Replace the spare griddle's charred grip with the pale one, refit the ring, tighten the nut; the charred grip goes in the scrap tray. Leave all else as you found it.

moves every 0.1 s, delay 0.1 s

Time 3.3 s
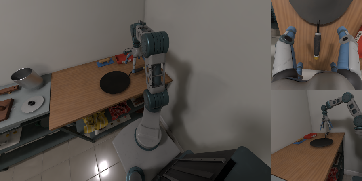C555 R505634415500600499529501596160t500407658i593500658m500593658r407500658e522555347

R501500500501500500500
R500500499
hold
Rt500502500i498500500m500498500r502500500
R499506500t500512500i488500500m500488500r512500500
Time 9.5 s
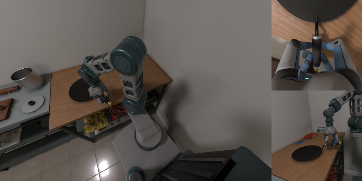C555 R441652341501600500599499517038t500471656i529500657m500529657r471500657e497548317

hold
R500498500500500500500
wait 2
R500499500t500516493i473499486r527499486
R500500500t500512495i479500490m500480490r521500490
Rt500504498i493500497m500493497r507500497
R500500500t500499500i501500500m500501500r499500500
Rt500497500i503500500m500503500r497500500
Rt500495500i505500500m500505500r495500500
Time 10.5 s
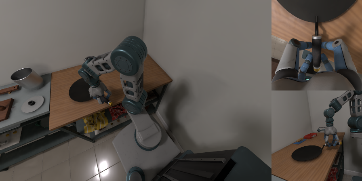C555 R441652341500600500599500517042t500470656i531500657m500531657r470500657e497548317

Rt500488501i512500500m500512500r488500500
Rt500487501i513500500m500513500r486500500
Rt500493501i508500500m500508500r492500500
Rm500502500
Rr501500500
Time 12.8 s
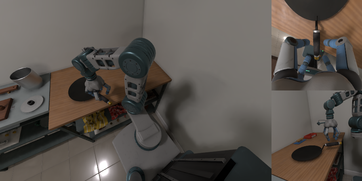C555 R442637341501600500599499517066t500457657i542500657m500542657r457500657e503548314

B456501483
B448501479
B441501478
B437501477
B436502475
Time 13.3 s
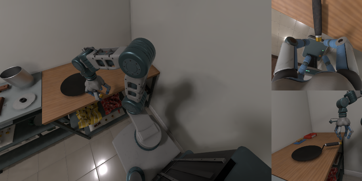C555 R441637341500600500599499517066t500457657i542500657m500542657r457500657e501548316

B438502476
B442501479
B447501483
R499500500 B455501483
B465501487
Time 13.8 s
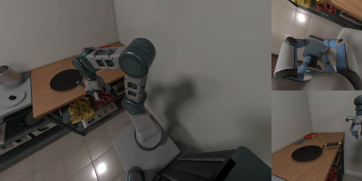C555 R441637341500600501599500517066t500457657i542500657m500542657r457500657e502548316

B477500492
B489500497
hold
hold
hold
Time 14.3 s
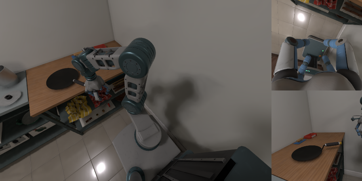C555 R441637341500600501599500517066t500457657i542500657m500542657r457500657e504548313

hold
R498501501501498502500t500508500i492500500m500492500r508500500
R495502503502496505500t500512500i488500500m500489500r511500500
R491503505505493509500t500505500i495500500m500496500r505500500
R487504507507490513500t500505498i491500498m500492498r509500498
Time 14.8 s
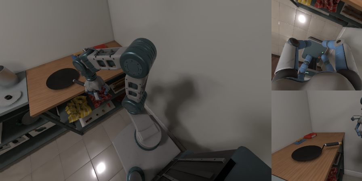C555 R440638342496600503598504521050t500466658i535500657m500535657r465500657e504548313

R484505509510487516500t500503500i497500500m500496500r504500500
R482505510512486518500t500507498i491500497m500491497r509500497
R482506510513485518500t500512496i483500493m500483493r517500493
R482506510514486518500t500500501i501500501m500500501r499500501e514501503
R481507511514487517500t500502500i496500500m500497500r504500500e510499509
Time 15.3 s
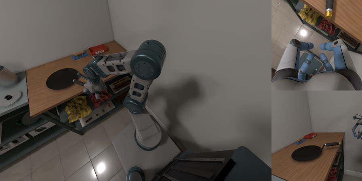C555 R430640347465592517585524546028t500476654i522500653m500522653r478500653e512549312

R482507511515488517500t500494503i509500505m500509505r491500505e505498513
R483507511516489517500i506500502e499498516
R485508511516491518500i506500502r494500502e492498517
R487509512515493518500e484501515
R489510511514495519500m500501500e475506512
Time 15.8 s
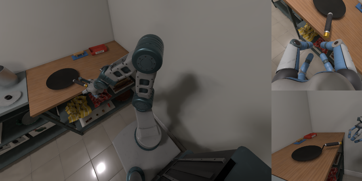C555 R420644353436571530566530569041t500470657i530500657m500530658r470500658e512548319

R490510511513497520500e467512509
R492510512512498520500e457521506
R494511513510499521500
R495512512509500522500
R495512511508500522500e483560493
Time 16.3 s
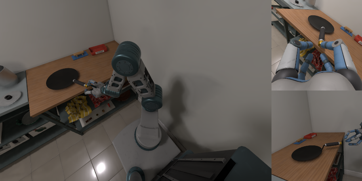C555 R415648360416537539552536578041t500470657i530500658m500530658r469500658e494555323

R496512509506500523500e508566494
R499511511498502524500e515559501
R497512509488502524500e515547505
R497507507476502523500e514529509
R500502503467501522500e514512512
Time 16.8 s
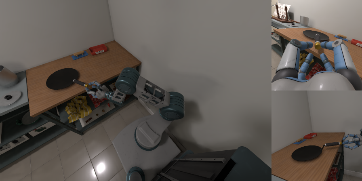C555 R412653365409503542536558573041t500470657i530500658m500531658r469500658e494584322

R499500501463500519500
R499499501466499516500e510501511
R499502500475499511500
R498501500484499507500
R499498498492499504500
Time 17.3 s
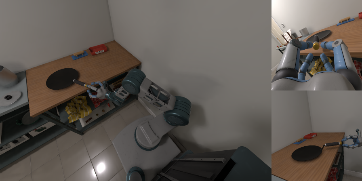C555 R412653366409500542514594531041t500470657i530500658m500531658r469500658e500589325

hold
hold
hold
hold
R496500502t500501500i499500500m500499500r501500500
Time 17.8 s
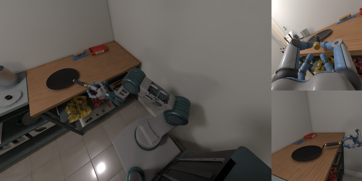C555 R412653366409500542512596527041t500470657i530500658m500531658r469500658e500589326

R491500504500500499500t500504499i493500498m500493498r507500498
R487501506t500501500i499500500m500499500r501500500
R485501507t500505498i492500497m500492497r508500497
R487500507t500499501i502500501m500501501r499500501
R490500505i502500501
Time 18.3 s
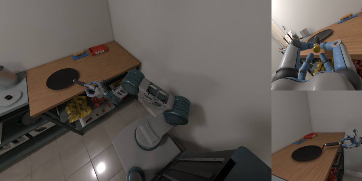C555 R406653369409500542512596527033t500473656i525500656m500525656r474500656e499591326

R495500502t500498501
hold
Rm500501500r499500500
R500499500500499500500
R500500500
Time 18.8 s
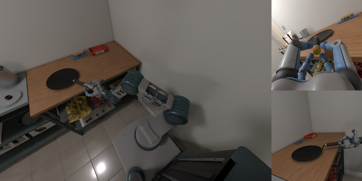C555 R404653369409500542513596527037t500472657i528500658m500528658r472500658e498592326

R500500501500500500500
Rt500505500i495500500m500495500r505500500
hold
Rt500505500i495500500m500495500r505500500
Rt500505500i495500500m500495500r505500500
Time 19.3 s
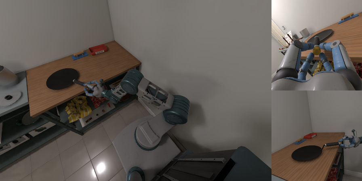C555 R404653370409500541512596527029t500476658i525500658m500524657r476500657e498591327

Rt500505500i495500500m500495500r505500500
Rt500505500i495500500m500495500r505500500
Rt500501500i495500500m500495500r505500500
Rt500506497i492500496m500492496r508500496
Rt500516491i477500487m500477487r523500487
Rt500525485i465500475m500465475r535500475
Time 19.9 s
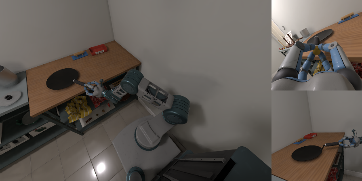C555 R404653370409500541512596527020t500480658i519500658m500519658r481500658e498591327

R500500499506500497500t500526483i462500472m500462472r538500472
R501500499516500493500
R501500499528500488500t500525485i463500473
R501500500539500482500
R501500500546500479500
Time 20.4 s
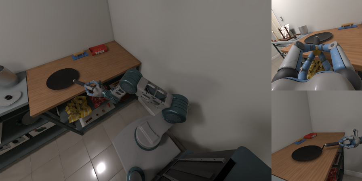C555 R404653369409500541524582553017t500482656i518500657m500518657r482500657e497591327

R501500500549499478500
R501500500550499478500
R500500500550500478500
R500500499549500478500
R500500499549500478500
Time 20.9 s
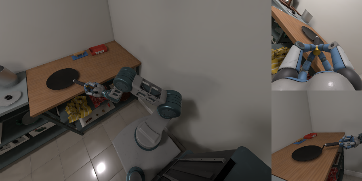C555 R404653370409500541541497591017t500482656i518500657m500518657r482500657e490588328

R501500500550500478500
R501500500550500478500e485508494
R500500500549500478500
R500500500549500478500
R501500500550500478500
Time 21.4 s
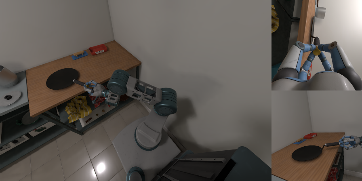C555 R404653369409501541521415549017t500482656i518500657m500518657r482500657e482590325

R500500500550500478500
R500500500549500478500
R500500500549500478500e492507497
R500500500549500478500e499504498
R500500500550500478500e500502498
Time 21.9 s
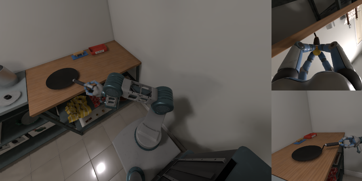C555 R404651369409501541482409462017t500482656i518500657m500518657r482500657e476592323

R500500500550500478500e500500499
R500500499549500478500e501499498
R500501499549500478500e502500498
R500500499550500478500e501501500
R501500500550500477500e498500501
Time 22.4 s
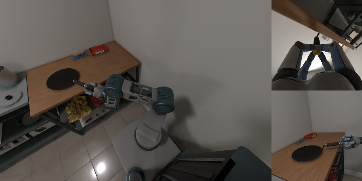C555 R404653369409500541459485410017t500482656i518500657m500518657r482500657e477595323

R501500500550500477500e499499501
R500500500550500478500e500501501
R501500501549500478500e501500500
R501500501549500478500e501499502
R501500501550500478500e503499502
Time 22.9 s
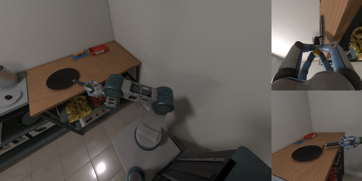C555 R404653369409501541473574439017t500482656i518500657m500518657r482500657e476595323

R501500500550500478500e501501501
R500500500550500477500e498500500
R500500500550499477500e498500499
R500500500550499478500e500502499
R500500500549499478500e498502500
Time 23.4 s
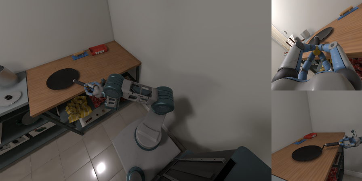C555 R405653369409501541511597523017t500482656i518500657m500518657r482500657e476594323

R500500500549500478500e496503499
R500500500544500480500e496503499
R500500500535499485500
R500501499523499490500
hold
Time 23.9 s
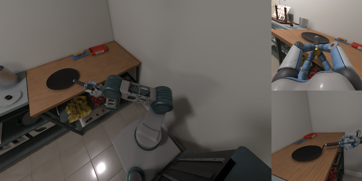C555 R405653369409500541536547580017t500482656i518500657m500518657r482500657e474597323

R500500499503500499500
Rt500524486
hold
Rt500518490i471500481m500470481r529500481
Rt500506497i489500495m500489495r511500495
Rt500499500i501500500m500501500r499500500
Rt500497500i503500500m500503500r497500500
Rt500496500i505500500m500505500r495500500
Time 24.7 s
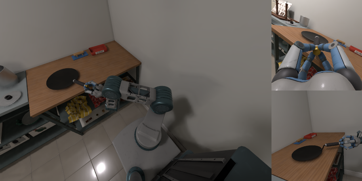C555 R405653369409500541537542583021t500480657i520500658m500520657r480500657e474598323

R500500501t500492500i508500500m500509500r491500500
Ri508500500
Ri505500500m500505500r495500500
hold
hold
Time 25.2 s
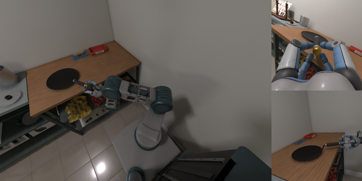C555 R405653369409500541537542583038t500472657i529500657m500529657r472500657e474597323

R500500500498500501500
R500500500489500505500
R500500500478500510500
R500499500466500515500
R500500499457500519500e514488501
R501500499451500521500
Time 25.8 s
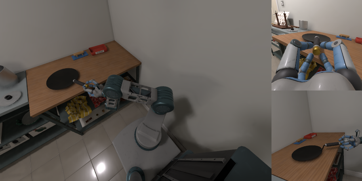C555 R405653369409500541530568566038t500472657i529500657m500529657r472500657e476596323

R501500500449500522500
R500499500449500522500
R500500500449500522500
R501500499449500522500
R501500499449500523500
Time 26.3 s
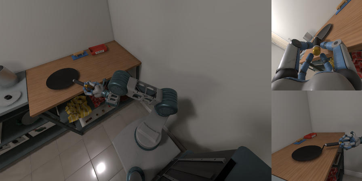C555 R405653369409500541493598484038t500471657i529500657m500529657r471500657e484590325

R501500499449500523500
R500500500450500522500
R500500500450500522500
R500500499449499523500e516498507
R501500499449499523500
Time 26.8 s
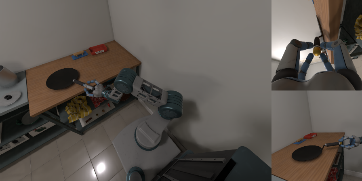C555 R405652370409500542461536416038t500471657i529500657m500529657r471500657e491589326

R501500500449500523500
R499501498449499522500
R499500498450499523500
R500500500450500523500
R500500499449500523500
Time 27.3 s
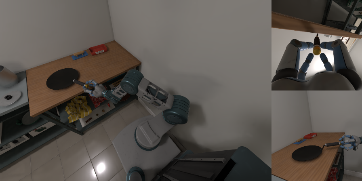C555 R405653369409500542467440428038t500471657i529500657m500529657r471500657e498591326

R500500499449500523500e505501499
R500501500449500523500
R500500500449500523500
R501500500449500523500
R500500500449500523500
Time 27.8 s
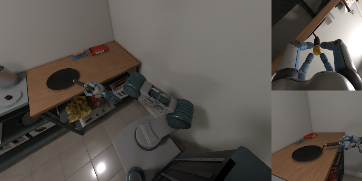C555 R405653369409500542504400509038t500471657i529500657m500529657r471500657e502594324

R500500500449500523500
R500499499449500524500
R500500500449500524500
R500501500450500523500
R500500500449500523500
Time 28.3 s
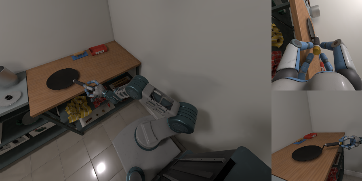C555 R405653369409500542537456582038t500471657i529500657m500529657r471500657e504597322

R500500500449500523500
R500499500449501524500
R501500500449501524500
R500500499449500523500
R500500500450500523500
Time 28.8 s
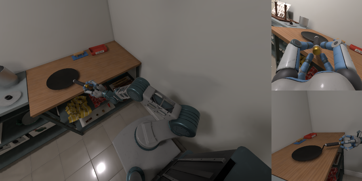C555 R405653369409500542535554577038t500471657i529500657m500529657r471500657e506599321

R500500500453500522500
R500500500461500518500
R501501501471500513500
R500500500484500507500
R500500500
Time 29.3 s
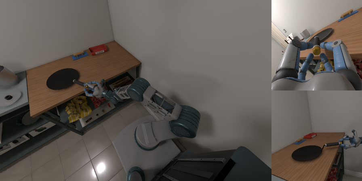C555 R405653369409500541507599515038t500471657i529500657m500529657r471500657e506599321

Re487485511
R501500500500501500500e488485511
hold
R497500500
R500499500
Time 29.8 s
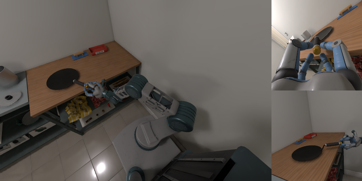C555 R405654368409500542505599510038t500471657i529500657m500529657r471500657e503595323

hold
hold
Rt500504500i495500500m500495500r505500500
hold
Ri495500500m500495500
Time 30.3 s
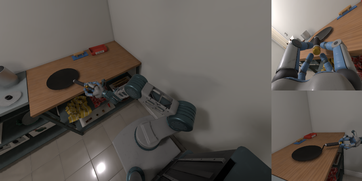C555 R405654369409500542505599510036t500472657i528500657m500528657r472500657e503596323

Rt500504500i495500500m500495500r505500500
Rt500504500i495500500m500495500r505500500
Rt500504500i495500500m500495500
Rt500504500i495500500m500495500r499500500
Rt500503499i493500497m500493497r507500497
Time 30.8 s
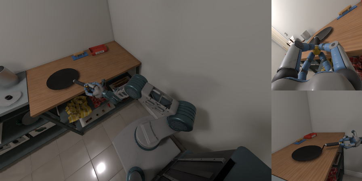C555 R405654369409500542505599510023t500478657i521500658m500521658r478500658e503596323

Rt500513493i478500488m500478488r523500488
Rt500518489i471500481m500471481r531500481
R500500500502500499500i472500482m500472482r529500482
R501500500510500495500t500517490i471500481m500471481r530500481
R501500500521500490500t500520489i468500479m500468479r532500479
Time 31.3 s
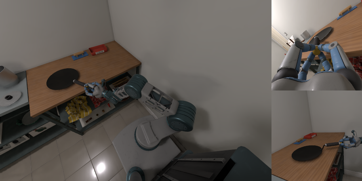C555 R405654369409500542507599513018t500481656i518500657m500518657r481500657e503596323

R501500500534499485500t500522487i465500475m500465475r536500475
R501500500544499480500t500523486i464500473m500463473r537500473
R501500500549500478500
R501500499550500477500r537500474
R501500499551500477500
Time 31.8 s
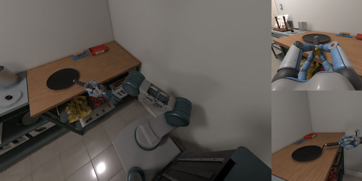C555 R405653369409500542533561572018t500481656i518500657m500518657r481500656e500593326

R501501499551500477500
R501501499551500476500
R501501499551500476500
R501500499551500476500
R501500500551500477500
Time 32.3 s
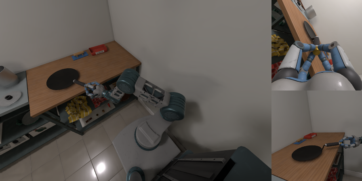C555 R405654369409500542539464585018t500481656i518500657m500518657r481500656e493589326

R501500500551500477500
R501501500551500476500
R501501499551500476500
R501501499551500476500
R501501500551500477500
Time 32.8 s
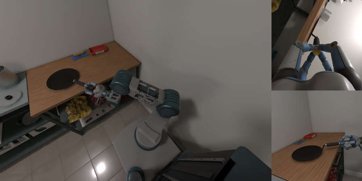C555 R405654369409500541507402517018t500481656i518500657m500518657r481500656e486590325

R501500500551500477500
R501501500551501477500
R501500500551501477500
R501500500551501477500
R501500500551500477500e494506498
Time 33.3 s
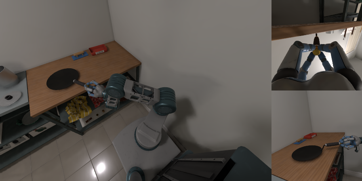C555 R405653369409500541469433432018t500481656i518500657m500518657r481500656e479594323

R501500500551500477500e501501498
R501500500551501477500e503499500
R501500500551501477500e503500498
R501500500551500477500e500502498
R501500500551500476500e498500499
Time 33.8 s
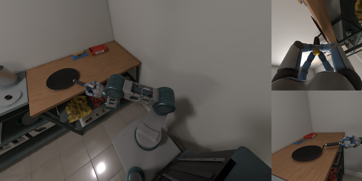C555 R405653369409500542460528413018t500481656i518500657m500518657r481500656e478594322

R501500500551500476500e500498499
R501500500551500477500e502500499
R501500499551500477500e502501498
R501500499551500477500e501502497
R501500499551500477500e500502499
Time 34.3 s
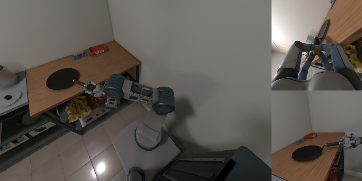C555 R405653369409501542489596476018t500481656i518500656m500518657r481500656e477594322

R501500500551500477500e501501500
R501500500551500477500e502501499
R501500500550500477500e498502500
R501500500548499478500e495504501
R501500500540499482500
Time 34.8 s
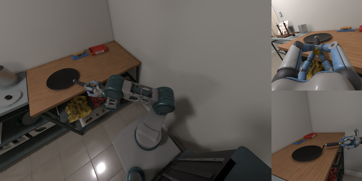C555 R405653369409500542529574561018t500481656i518500656m500518657r481500656e477596322

R501500500530500487500t500522487m499463473e497506499
R501500499516500493500
hold
hold
R501500499500500500500
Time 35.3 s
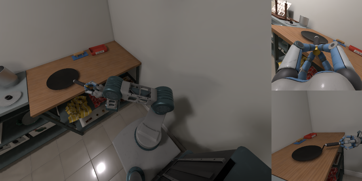C555 R405654369409500542538542582018t500481656i518500656m500518657r481500656e475597322

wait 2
R500500500
Rm499463473
Rm499463473
R500500500500500500500m499463473
Rt500514493i476500486m499476485r524500486
Rt500502499i496500498m500496498r504500498
Rt500498500i502500500m500502500r498500500
